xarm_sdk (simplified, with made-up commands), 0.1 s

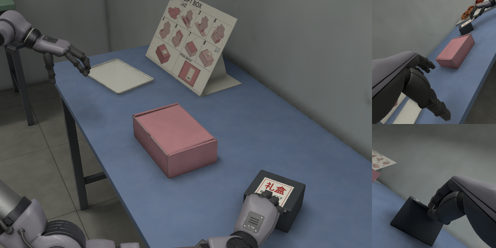R 664 -390 80, 75 41 -53, 46 25 85, 0, tips 15 39 124, 21 54 125, 5 54 125, -11 52 122, -29 51 110. L 450 300 173, 25 -18 -95, -78 54 -31, 96, tips 15 11 123, 26 -104 125, 5 -104 126, -16 -104 122, -39 -101 104. Base. Camera 120 -956 802, 43 72 -54, 86 -51 0
right.set_servo_cartesian([664.0, -390.0, 80.2, 121.7, 0.1, 118.7])
right.set_gripper_position(0)
right.move_thumb(15.4, 39.1, 123.5)
right.move_index(21.0, 53.9, 125.0)
right.move_middle(5.0, 54.3, 125.0)
right.move_ring(-11.2, 51.8, 121.7)
right.move_little(-28.8, 50.8, 109.7)
left.set_servo_cartesian([449.9, 300.2, 172.6, -161.9, -0.2, -124.9])
left.set_gripper_position(850)
left.move_thumb(15.0, 10.8, 123.4)
left.move_index(25.8, -104.0, 124.7)
left.move_middle(5.0, -104.3, 125.5)
left.move_ring(-15.9, -104.2, 121.7)
left.move_little(-39.4, -100.5, 104.0)
base.move(0.0, 0.0, 0.0)

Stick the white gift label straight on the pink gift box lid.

right.set_servo_cartesian([663.5, -390.8, 83.1, 121.9, -0.1, 118.7])
right.move_thumb(15.5, 45.1, 121.6)
right.move_index(21.0, 50.6, 123.9)
right.move_middle(5.0, 52.5, 124.3)
right.move_ring(-11.2, 50.5, 121.2)
right.move_little(-29.2, 50.6, 109.7)
left.set_servo_cartesian([449.9, 300.3, 172.7, -161.9, -0.2, -124.9])
left.move_thumb(15.3, 10.4, 123.6)
left.move_index(26.0, -103.3, 125.0)
left.move_middle(5.0, -103.8, 125.5)
left.move_ring(-15.7, -103.8, 121.5)
base.move(0.1, 0.1, 0.0)
